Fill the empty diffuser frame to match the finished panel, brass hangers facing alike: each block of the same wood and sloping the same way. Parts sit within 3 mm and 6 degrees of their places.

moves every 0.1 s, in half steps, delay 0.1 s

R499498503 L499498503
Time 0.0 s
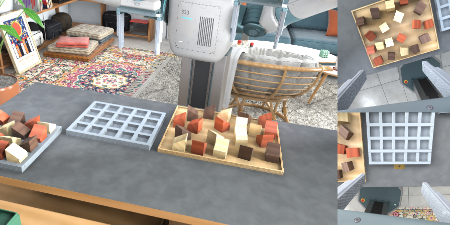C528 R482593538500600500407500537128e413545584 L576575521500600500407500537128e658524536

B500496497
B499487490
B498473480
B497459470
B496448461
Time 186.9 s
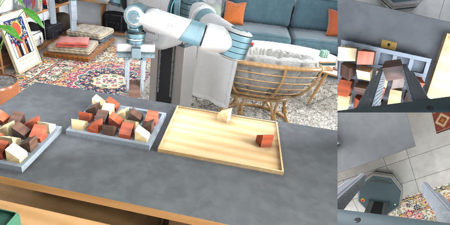C528 R400593599500600500423500564128e350544665 L478628530500600500600500510039e562577527

L473514505498546501500
L480510503500536500500
L488508503500526500500
L495504503500516500500
hold
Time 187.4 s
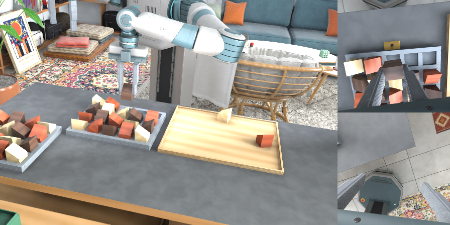C528 R400593599500600500423500564128e350544665 L473631531500600500598500480039e557579526

L499498503
hold
hold
L499510503
L500524504
L500546504499500498500
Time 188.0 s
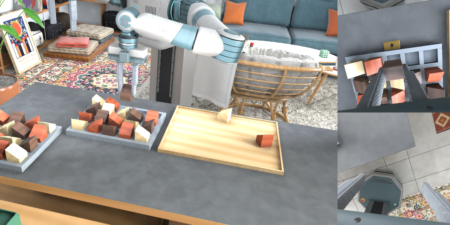C528 R400593599500600500423500564128e350544665 L473632531499600500597501478039e557579526

L502560503
L500560504
L499550503
L499536503
L501528502
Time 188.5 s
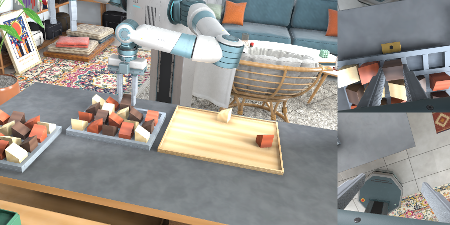C528 R400593599500600500423500564128e350544665 L473643531500600500597500478039e557585526

L501522502
L501518502
L499512503
hold
hold
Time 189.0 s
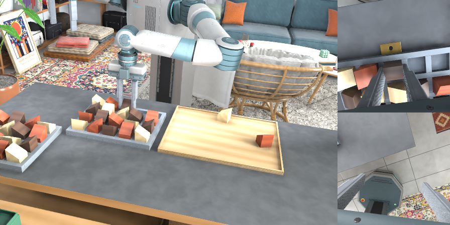C528 R400593599500600500423500564128e350544665 L473647531500600500597500478039e557586526

hold
hold
L499500503500500500510
L499500503500500500504
hold
hold
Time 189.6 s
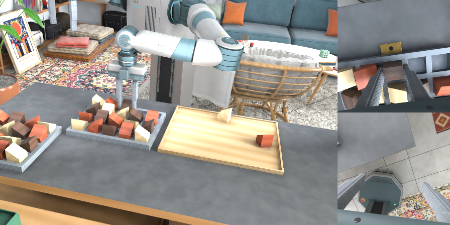C528 R400593599500600500423500564128e350544665 L473647531500600500597500478043e557587526

hold
hold
hold
hold
L501498502
L503498501
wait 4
L499480503
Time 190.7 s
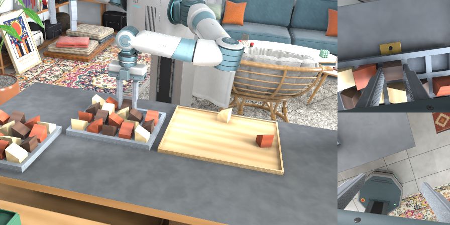C528 R400593599500600500423500564128e350544665 L473647531500600500597500478043e557587526

L499460503e498478497
L499422503
L507394500
L539388490500498500500
L573402478500496500513
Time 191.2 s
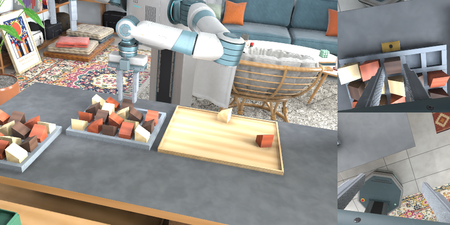C528 R400593599500600500423500564128e350544665 L473636531500600500597500478043e557582526

L610434465502492499500
L631462457502488499500
L640482453502488499500
L645492453500486500500
L645496453500486500500
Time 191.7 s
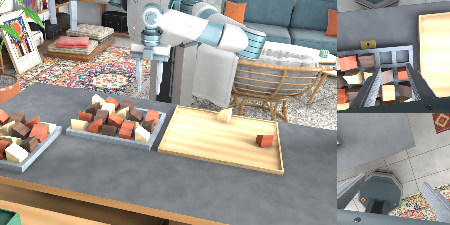C528 R400593599500600500423500564128e350544665 L498626522500600500599500484056e580576533

L647498452499486498500
L647498452499486498500
L647498452499486498500
L647498452499486498500
L647498452499488498500
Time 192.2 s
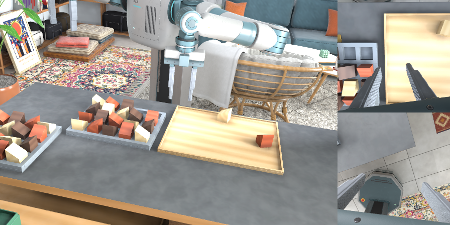C528 R400593599500600500423500564128e350544665 L526626513500600501600500494056e602575547

L647496452499488498500
L647496452499486498500
L645496453499486498500
L647498452499486498500e553494555
L647498452499486498500e544496548
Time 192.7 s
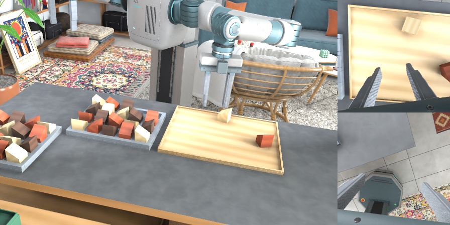C528 R400593599500600500423500564128e350545665 L554626503500600501600500503056e616572560

L647502452499486498500e536498543
L645510453499486498500e530498538
L640522453499488498500e524500532
L627534459497488499500
L606542465497488499500
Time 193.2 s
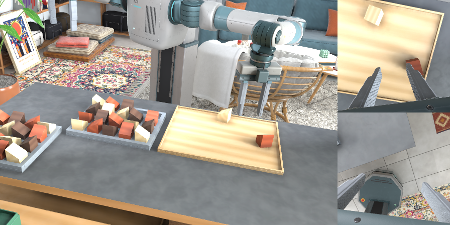C528 R400593599500600500423500564128e350545665 L579628494500600501599500511056e621572567

L577540476499490498500
L550532486499492498500
L526520493
hold
hold
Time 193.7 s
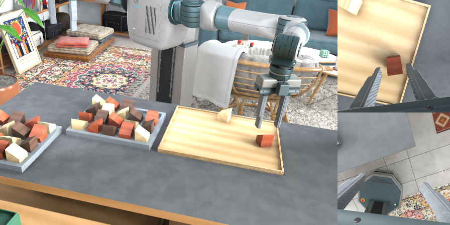C528 R400593599500600500423500564128e350545665 L592635490500600501599500516056e623572569

hold
hold
L499510503
L499524503500498500500
L499546503
L499560503
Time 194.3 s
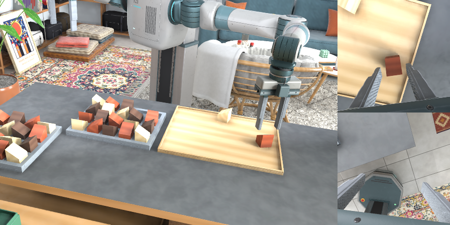C528 R400593599500600500423500564128e350545665 L592637490500600501599500517056e623572569

L499558503
L499544503
L499524503
hold
L500502504
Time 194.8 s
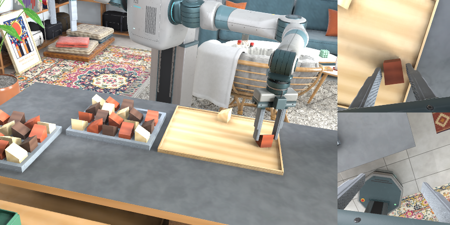C528 R400593599500600500423500564128e350545665 L592647490500600501598500517056e623572569

hold
hold
L499498503497500499471
hold
hold
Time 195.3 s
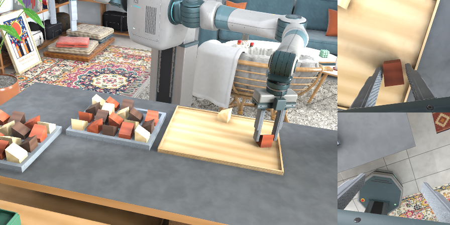C528 R400593599500600500423500564128e350545665 L592647490500600500598500517040e623572569

hold
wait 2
L499482503
L499460503
L499422503
L495392503500498500500
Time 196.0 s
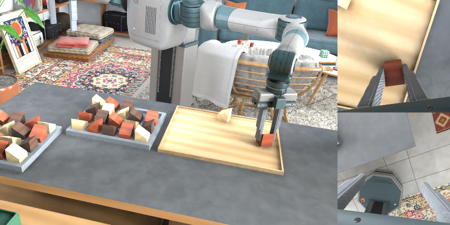C528 R400593599500600500423500564128e350545665 L592646490500600499598500517039e623572570

L471384513500490500500
L438392524503482501500
L404422538502474499500
L378452547502466499500
L366478553500460500500
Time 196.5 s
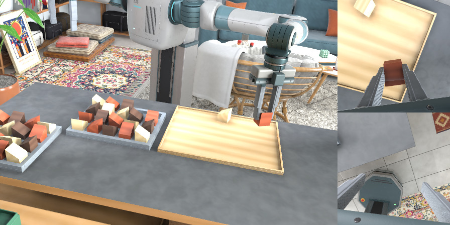C528 R400593599500600500423500564128e350545665 L583625493500600500596500527039e622571568

L358490555501458502500
L356496556501456502500
L354498557501456502500
L356498556501456502500
L355498554501456502500
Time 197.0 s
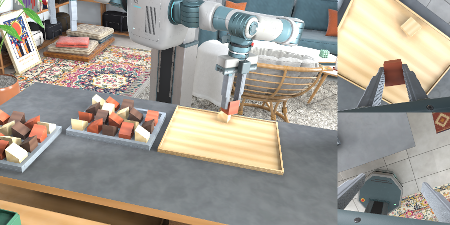C528 R400593599500600500423500564128e350545665 L558624502501600499586499550039e617572562

L356498556501456502500e432512432
Re502498496 L354498557501456502500e424508430
L354496557501456502500
L356496556501456502500
L356496556501456502500
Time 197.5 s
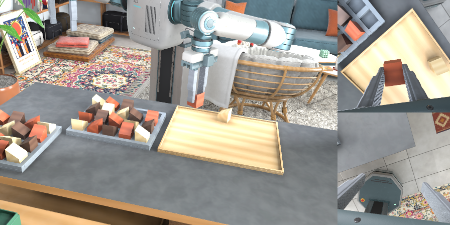C528 R400593599500600500423500564128e350544665 L530624512501600500568500573039e605574549

L356502556501456502500
L356508556500458500500
L359516554500458500500
L373526550500458500500e392512447
L393534543501458502500
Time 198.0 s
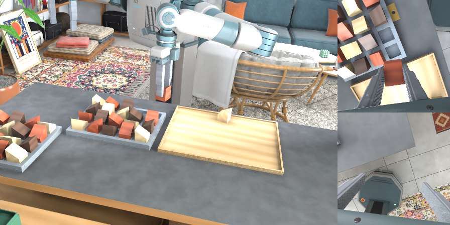C528 R400593599500600500423500564128e350544665 L500625523501600500542500591039e579577533

L421534532499464503500
L448528523499474503500
L471518513
L486508508500492500500
hold
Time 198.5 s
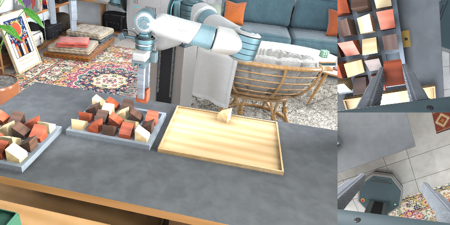C528 R400593599500600500423500564128e350544665 L487631528500600500523500597039e571578529

L499498503
L501498502500500500500
hold
hold
L499508503
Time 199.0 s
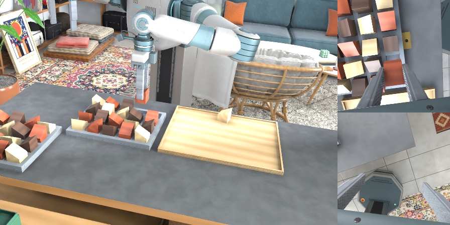C528 R400593599500600500423500564128e350544665 L486632528500600500522500598039e570579529

L497522502
L497544502
L499560503
L499560503
L502550503
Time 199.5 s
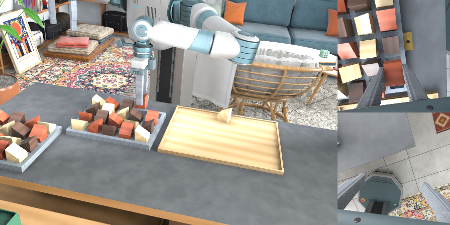C528 R400593599500600500423500564128e350544665 L486640528501600501522499598039e570582530

L499536503498502501500
L499528503
L499522503
L499518503
L501512502
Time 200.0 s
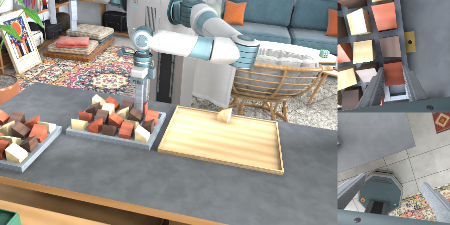C528 R400593599500600500423500564128e350544665 L486646528500600500523500597039e571584530

hold
hold
hold
L499500503500500500510
L499500503500500500504
hold
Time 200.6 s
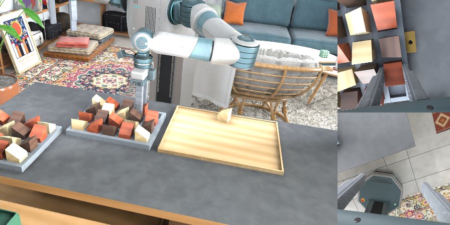C528 R400593599500600500423500564128e350544665 L486647528500600500523500597045e571585530

hold
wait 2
L501480502
L501460502
L501422502
L507394503e492456495
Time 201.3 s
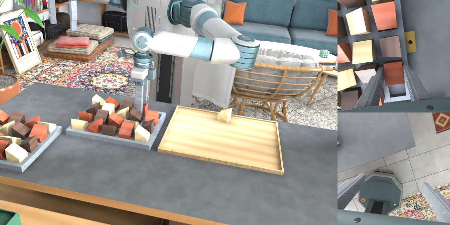C528 R400593599500600500423500564128e350544665 L486645528500600500523500597043e571583530

L537388503500502500500
L576402505500506500513
L615432504500510500500
L637460505500512500500
L649482505499512498500
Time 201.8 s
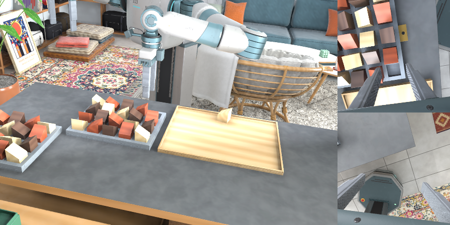C528 R400593599500600500423500564128e350544665 L495628528500600500525500597056e579577533

L651492505501514497500
L653496504501514497500
L653498504502514499500
L653500504500514500500
L654502506500514500500
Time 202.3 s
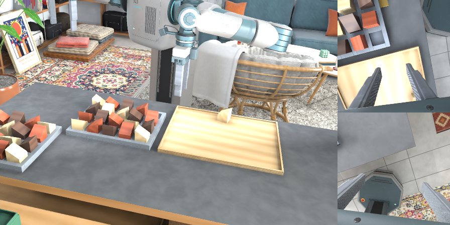C528 R400593599500600500423500564128e350544665 L527626528500600500535500594056e610574554

L654510506499514498500
L649520505499514498500
L632534505499512498500e576488608
L613542503499512498500
L582542503499510498500
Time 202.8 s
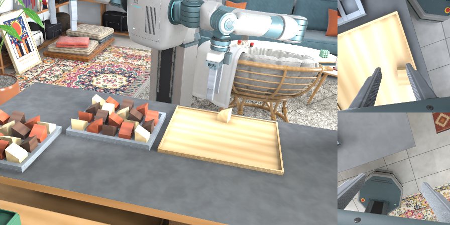C528 R400593599500600500423500564128e350545665 L553629529499600500543500590056e625571573

L553534502499510498500
L528520504
hold
hold
L501498502500500500500
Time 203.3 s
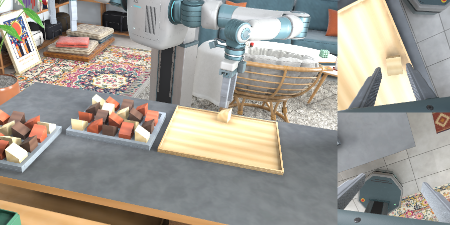C528 R400593599500600500423500564128e350544665 L564635529500600500548500588056e631570582

hold
hold
L499510503500498500500
L500526504
L500548504
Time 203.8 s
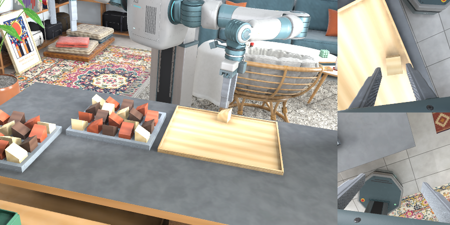C528 R400593599500600500423500564128e350544665 L564636529500600500548500588056e631570582

L500560504500498500500
L501556502
L499544503
L501526502
hold
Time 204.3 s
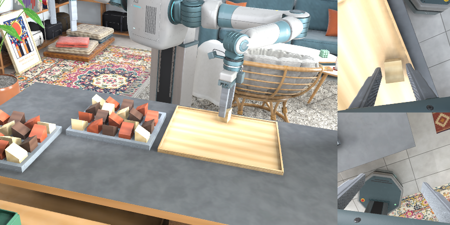C528 R400593599500600500423500564128e350544665 L564645529500600500547500588056e630570582

hold
hold
hold
L499498503500500500471
hold
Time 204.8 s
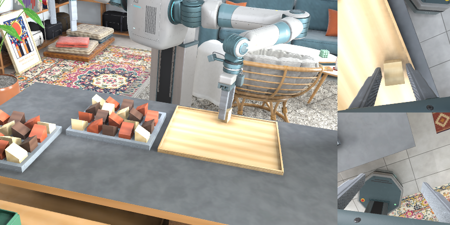C528 R400593599500600500423500564128e350544665 L564647529500600500547500588056e630570582

hold
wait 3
L499480503
L499460503e500504500
L499426503e500508500
L497400502500504500500
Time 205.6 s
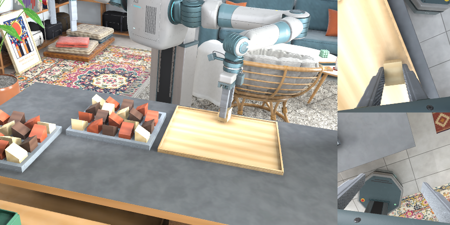C528 R400593599500600500423500564128e350544665 L564644529500600500547500588039e631570582

L484392501500512500500
L465400500500522500500
L439424500500534500500
L418448497500544500500
L404470496500550500500
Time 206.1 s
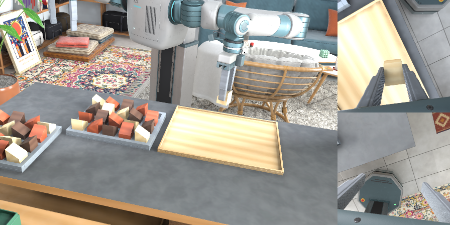C528 R400593599500600500423500564128e350544665 L559626529500600500557500582039e627571575

L395484497500554500500
L393492498500554500500
L392496496500554500500
L392498496500554500500
L392498496500552500500
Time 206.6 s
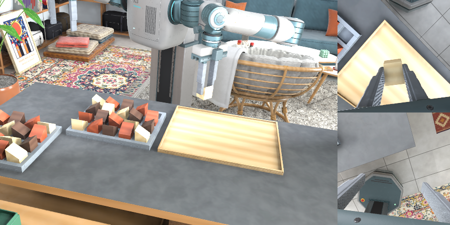C528 R400593599500600500423500564128e350544665 L541624527500600500580500560039e617572561

L392500496498552501500
L392502496498552501500
L393506498499554503500e408510427
L395512497501554502500e407508433
L400518498500554500500
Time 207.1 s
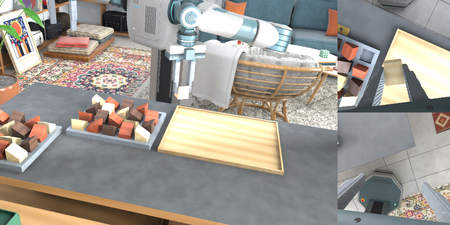C528 R400593599500600500423500564128e350544665 L520625526500600500596500528039e600575546

L409524497498554501500
L425526500498552501500
L441526499498550501500
L461522501498542501500
L475516501498534501500
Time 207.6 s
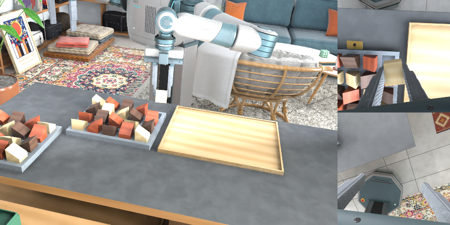C528 R400593599500600500423500564128e350544665 L503629525500600500600500493039e586577536

L487508501
hold
L497500502500504500500
hold
hold
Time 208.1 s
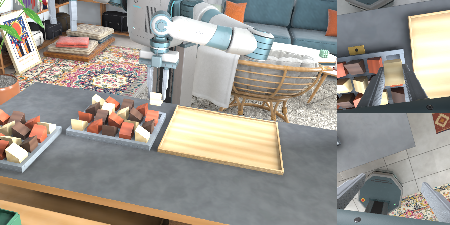C528 R400593599500600500423500564128e350544665 L500632524500600500597500478039e583579535

hold
L499510503
L499524503
L499546503
L499558503
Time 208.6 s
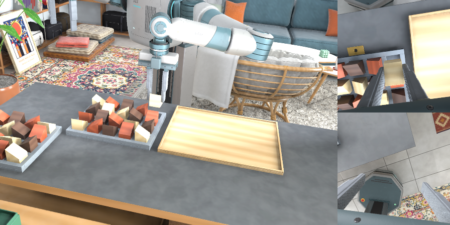C528 R400593599500600500423500564128e350544665 L499635525500600500597500478039e583580535

L499558503500500500500
L500550504
L501536502
L501528502
L501522502
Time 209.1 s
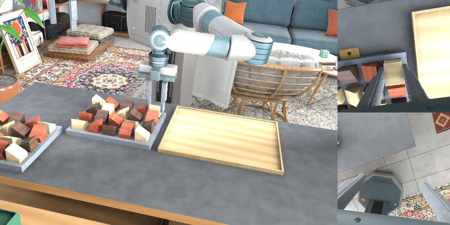C528 R400593599500600500423500564128e350544665 L499645524500600500597500477039e584583535

L499518503
L499512503
hold
hold
L499500503500500500510
